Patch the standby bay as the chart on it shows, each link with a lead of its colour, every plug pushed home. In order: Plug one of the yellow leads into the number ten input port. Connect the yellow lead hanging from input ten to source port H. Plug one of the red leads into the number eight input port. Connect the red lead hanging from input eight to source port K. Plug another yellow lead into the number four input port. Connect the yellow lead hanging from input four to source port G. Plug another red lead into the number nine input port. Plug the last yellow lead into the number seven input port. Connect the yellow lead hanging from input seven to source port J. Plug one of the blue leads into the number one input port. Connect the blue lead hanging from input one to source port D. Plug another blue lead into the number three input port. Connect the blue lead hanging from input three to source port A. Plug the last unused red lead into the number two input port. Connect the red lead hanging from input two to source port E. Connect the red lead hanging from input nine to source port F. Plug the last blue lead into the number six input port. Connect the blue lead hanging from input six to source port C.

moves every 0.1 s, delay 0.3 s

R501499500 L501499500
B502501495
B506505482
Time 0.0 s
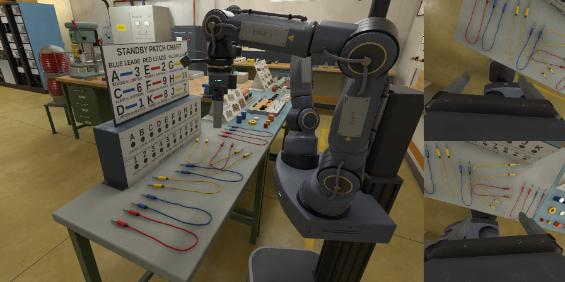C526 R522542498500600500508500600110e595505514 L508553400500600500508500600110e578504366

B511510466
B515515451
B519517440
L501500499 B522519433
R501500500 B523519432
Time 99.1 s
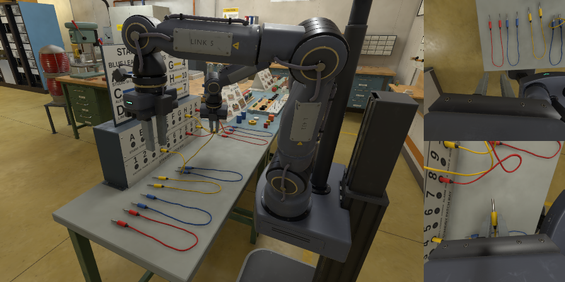C526 R504596486500596527600501497013e575505464 L472558367500600500556500583026e549505358

R483484515500469500500
R481484515500469501500
R479486516500468501500
R478489516500469500500
R476497516500470500500
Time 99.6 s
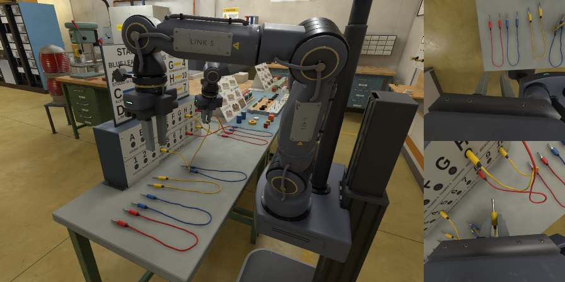C526 R494588493485596523585500553013e576504476 L472558367500600500556500583026e549505358

R475506515500472500500
R478513512500479500500
R484515508500487501500
R490511505
R495506504
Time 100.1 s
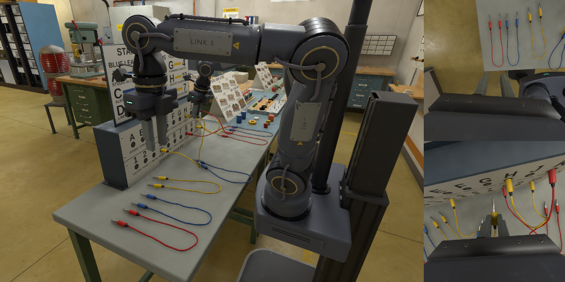C526 R481588501477596513549500587013e569507486 L471558367500600500556500583026e549505358

R498503502500500500500
R499502501
hold
R501500500
hold
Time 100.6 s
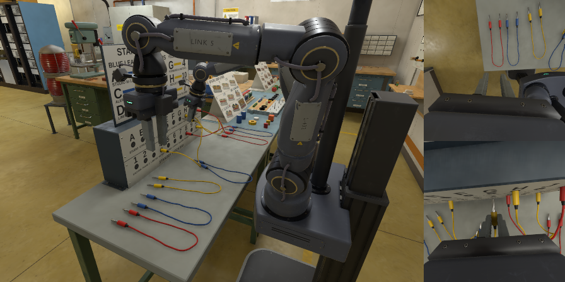C526 R478592503475596512544500590013e565509487 L472558367500600500556500583026e549505358

hold
R497500502500499500500
R493501504
R489501506
R488500507
R487499508
R487499508
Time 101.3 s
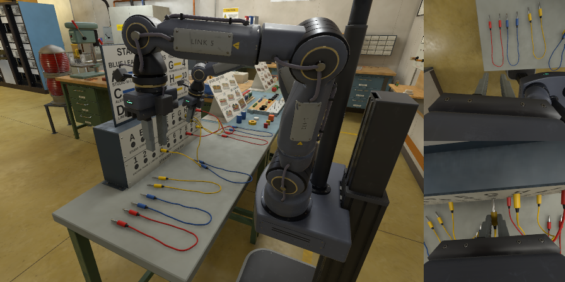C526 R475593504475596512543500590013e562511488 L472558367500600500556500583026e549505358

R485498508
R484499509
R486499508
hold
hold
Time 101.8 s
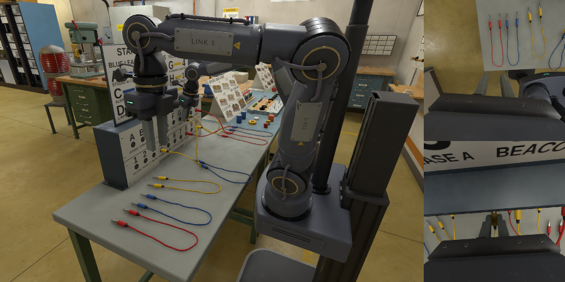C526 R470593507478597511543500590013e556515489 L472558367500600500556500583026e549505358

hold
R498499502
R502499500
hold
R502499500501500501513
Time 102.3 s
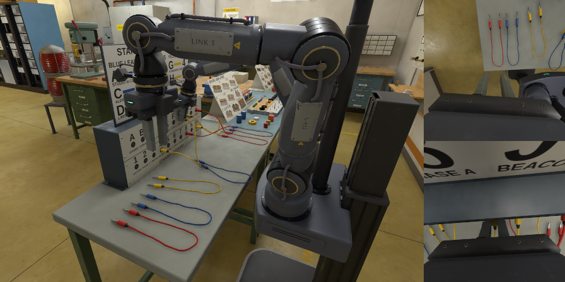C526 R468593507477597511543500590013e556515489 L472558367500600500556500583026e549505358

hold
hold
hold
hold
hold
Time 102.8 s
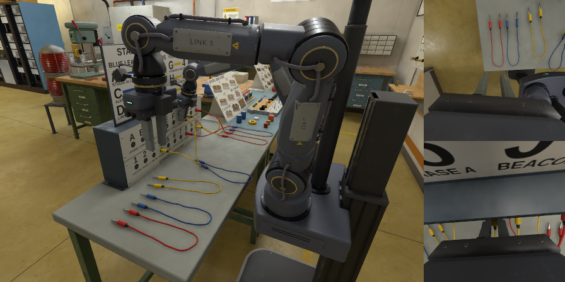C526 R468593507476596512543500590013e557514489 L471558367500600500556500583026e549505358

hold
hold
R507489498500500501500
R514479496
R526477502501500503500e530484498
R536482512503500505500
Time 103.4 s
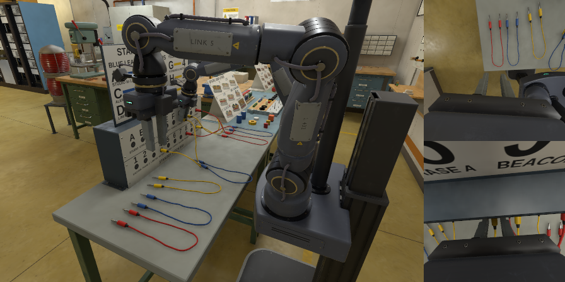C526 R469593507476596512543500590026e558513488 L471558367500600500556500583026e549505358

R541491522503500507500
R542500528503500507500
R541507531503500507500
R540509531504500508500
R540510531504500508500
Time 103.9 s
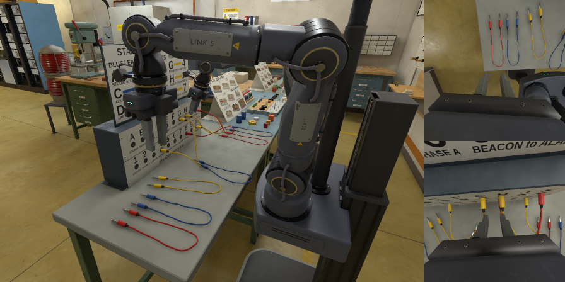C526 R485585513467593516543500590026e580505492 L472558367500600500556500583026e549505358

R540511532504500508500
R539512532504501508500
R538514532504501508500
R537517532504500508500
R534519529504500507500
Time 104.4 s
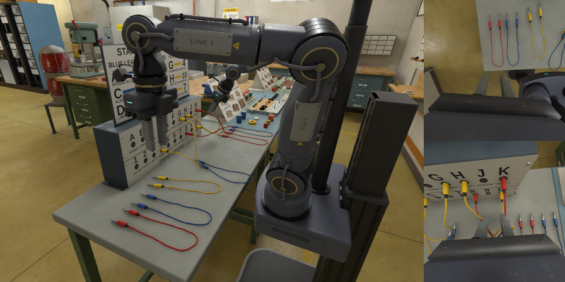C526 R506590530454586522543500590026e602503499 L472558367500600500556500583026e549505358

R522517520503500505500
R510514511501500503500
R505513507501500502500
R505513507501500502500
R505514507501500502500
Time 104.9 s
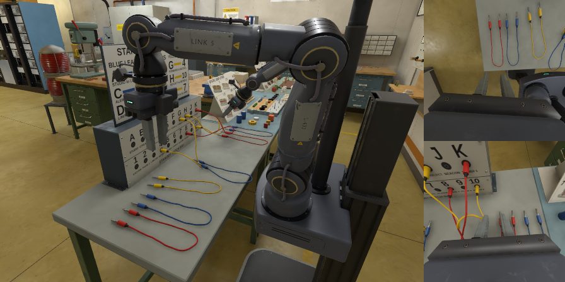C526 R521599543443578527543500590026e610505502 L472558367500600500556500583026e549505358

R504515507501501502500
R500517504501500502500
R498517502501500502500
R499513502
R499508500500500501500
